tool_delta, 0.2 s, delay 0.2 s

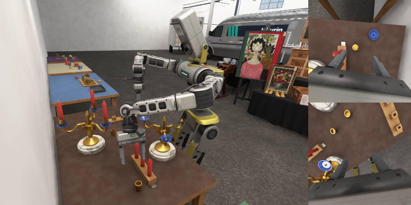R -95 411 1020, -1 100 -1, -16 1 99, 72. L -70 487 548, 11 96 -27, -93 0 -37, 76. Base. Camera 1418, 1 38 92, 100 -4 0

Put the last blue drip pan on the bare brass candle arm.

R500500500 L555543563471519572500 B500500500
